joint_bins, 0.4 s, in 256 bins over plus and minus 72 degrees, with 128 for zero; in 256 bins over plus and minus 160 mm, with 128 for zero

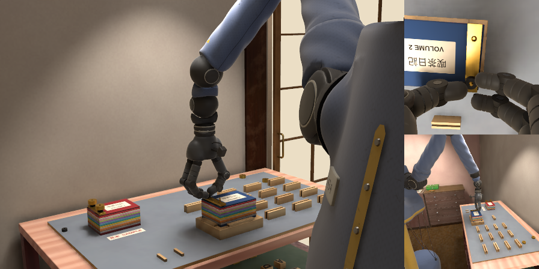R joints 12 136 -60 127 -32 16 76, 276 -743 108, 0 1 -100, 87 50 0, 6, tips 0 -17 159, 15 13 161, -15 10 159. Torso joints 617. Base. Camera 381 585 552, -7 -98 -20, -100 8 -2

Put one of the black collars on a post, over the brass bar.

128 128 128 128 128 128 128 15 128 125 129 128 131 129 128 129 128 128 128 128 128
